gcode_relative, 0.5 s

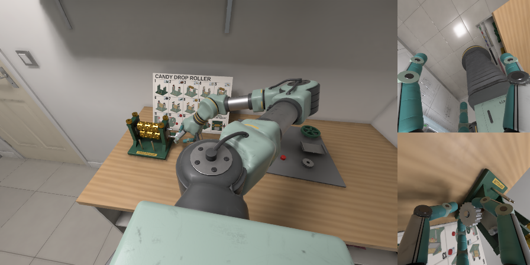R 213 -589 65, 57 1 -82, 82 -1 57, 37, tips 0 -22 144, 27 10 146, -27 10 145. L 452 11 432, 0 0 -100, 0 -100 0, 142, tips 0 82 147, 71 -41 147, -71 -41 147. Base. Head -80 42. Camera 38 -85 581, 13 -73 -67, -98 -18 0

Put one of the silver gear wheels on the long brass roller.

T1 G91 G1 X27.5 Y0.0 Z-0.5 A0.0 B0.0 C0.0 S22.3
T2 G91 G1 X0.3 Y-0.1 Z-0.1
